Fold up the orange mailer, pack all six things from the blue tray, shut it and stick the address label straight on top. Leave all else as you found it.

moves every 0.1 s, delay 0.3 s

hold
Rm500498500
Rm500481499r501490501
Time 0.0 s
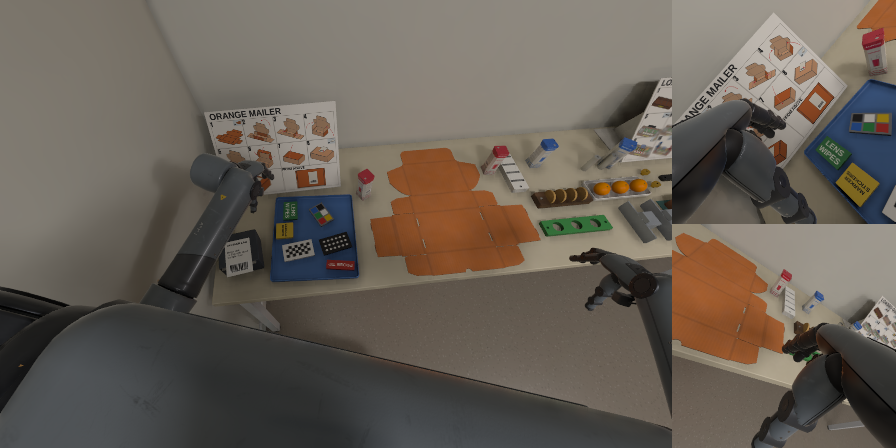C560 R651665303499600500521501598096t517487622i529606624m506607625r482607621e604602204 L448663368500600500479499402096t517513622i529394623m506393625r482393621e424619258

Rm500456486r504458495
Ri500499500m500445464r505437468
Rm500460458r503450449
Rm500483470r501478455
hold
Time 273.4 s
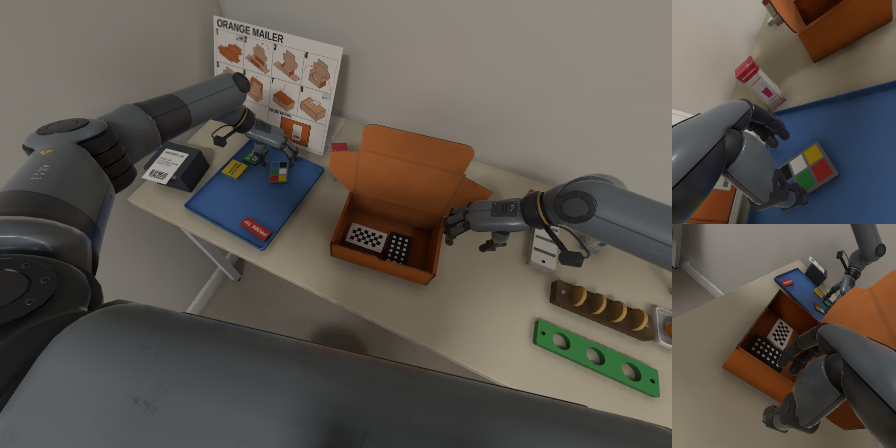C560 R572637316500600500407500536052t516513624i527581625m506582625r484581621e630554236 L458656391500600500400500496070t517496624i528410625m506410625r487460566e418572315

L500498500
hold
L501500500500500501500
hold
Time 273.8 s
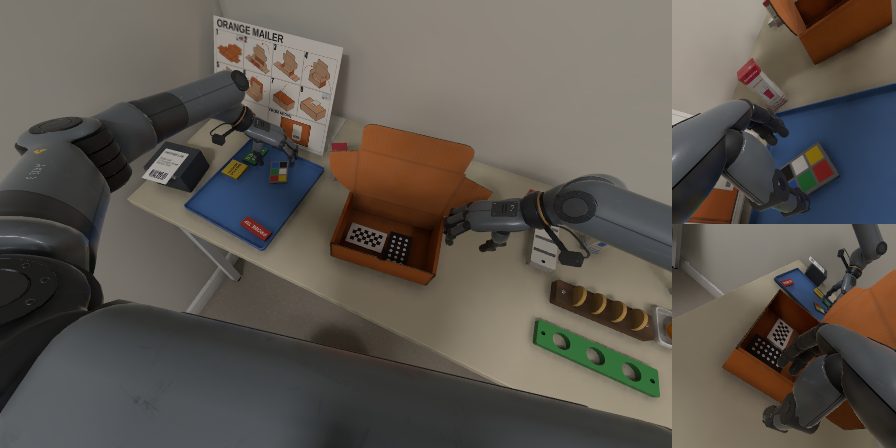C560 R572637316500600500407500536052t516513624i527581625m506582625r484581621e630554236 L458655391500600500400500496073t517498624i528409625m506408625r487460566e417571315

L500500500
hold
hold
L498514500
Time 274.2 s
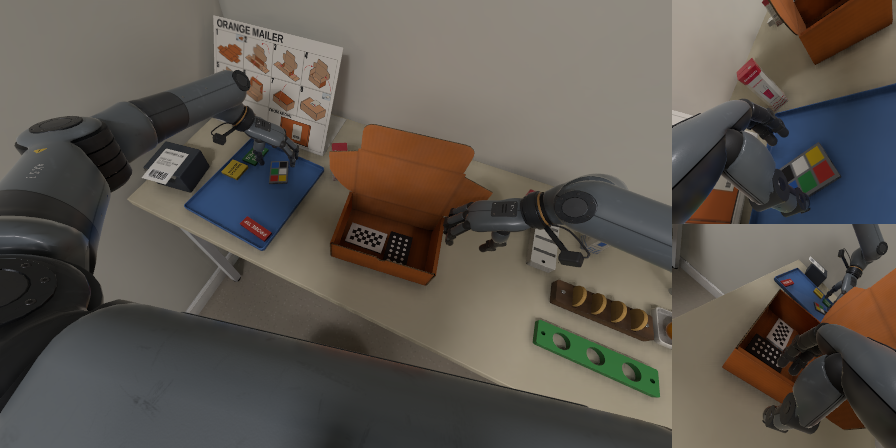C560 R572637316500600500407500536052t516513624i527581625m506582625r484581621e630554236 L458655391499600500400499496073t517498624i528409625m506408625r487460566e417571315

L497527501
L498529500
L499521501
L499511500
L499504499
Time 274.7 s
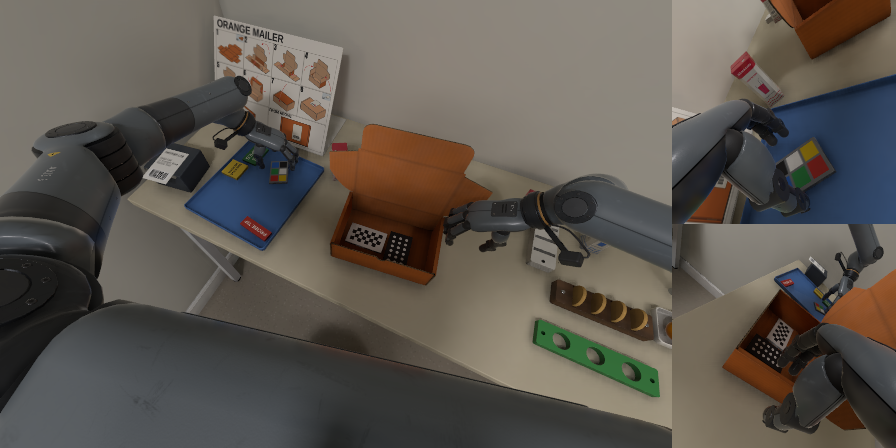C560 R572637316500600500407500536052t516513624i527581625m506582625r484581621e630554236 L457662391500600500400500496073t517498624i528409625m506408625r487460566e423576316

L499504499
hold
Lt500499499i500504500m500503500
Lt500497499i499506500m500505500
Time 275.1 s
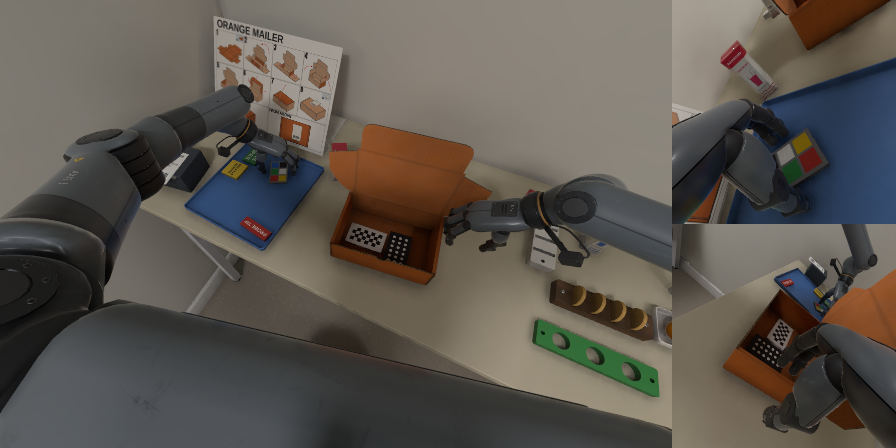C560 R572637316500600500407500536052t516513624i527581625m506582625r484581621e630554236 L457665391500600500400500496073t517498624i528409625m506409624r487460566e425577316

Lt500495500
Lt500493500i499506500m500505500
Lt500493500i499506500m500505500
Li499506500m500505500
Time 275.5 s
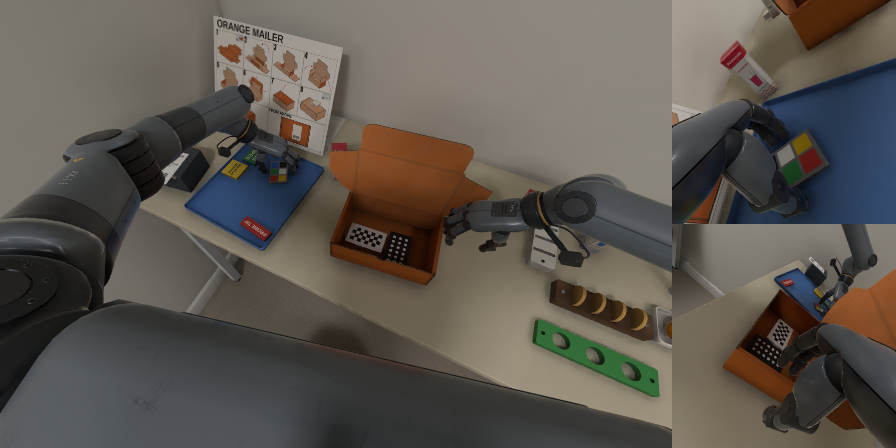C560 R572637316500600500407500536052t516513624i527581625m506582625r484581621e630554236 L457665391500600500400500496068t517496623i527412624m506411624r487460566e425577316

Lt500494500m500505500
Lt500494500i499506500m500505500
Lm500504500
Lt500494500m500504500
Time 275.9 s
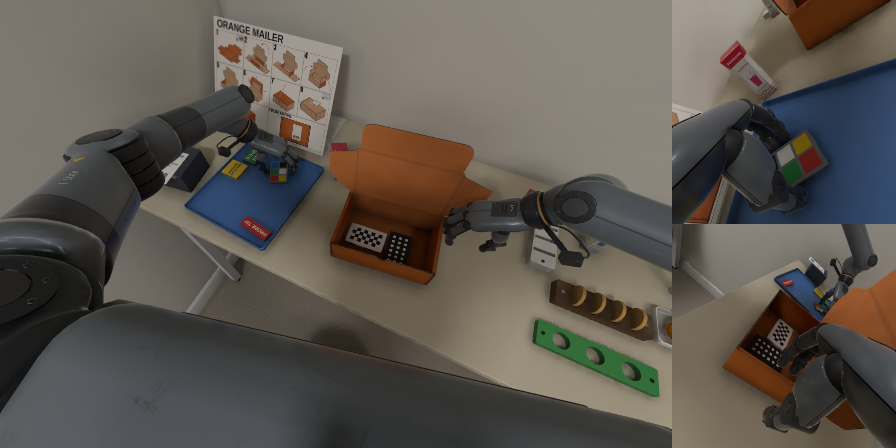C560 R572637316500600500407500536052t516513624i527581625m506582625r484581621e630554236 L457665391500600500400500496059t517491623i527416624m506417624r487460566e425577316

Lt500500501i500505500m500500501
hold
Li500505500
Lt500497500i500501500m500501500
Lt500494500i500501500m500502500r500500498
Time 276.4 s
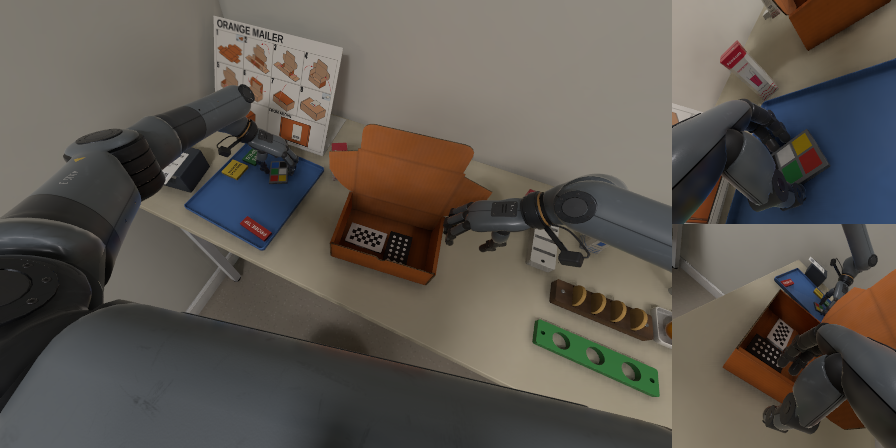C560 R572637316500600500407500536052t516513624i527581625m506581625r484581621e630554236 L457665391500600500400500496053t517489624i527420624m506420624r487460566e425577316

Lr500500497
Li500502500
Lr500500497
hold
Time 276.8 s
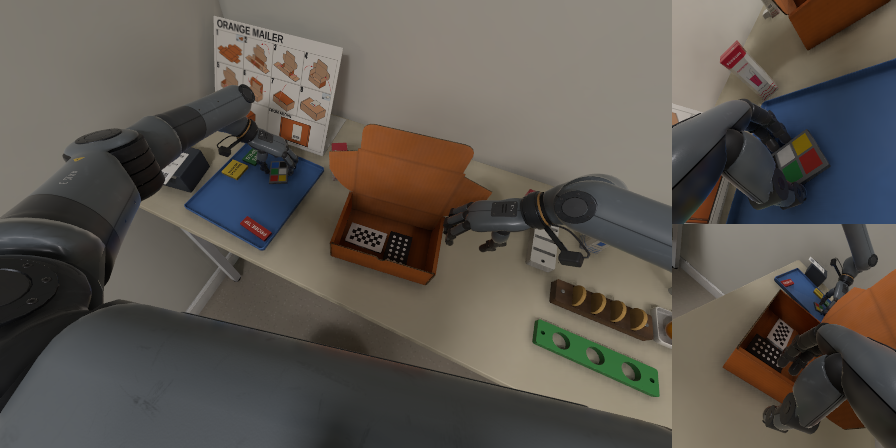C560 R572637316500600500407500536052t516513624i527581625m506582625r484581621e630554236 L457665391499600500400499496052t517488624i527420625m506420624r487460565e425577317

Lt500494499r500500497
hold
hold
Li500503500m500503500r500499499
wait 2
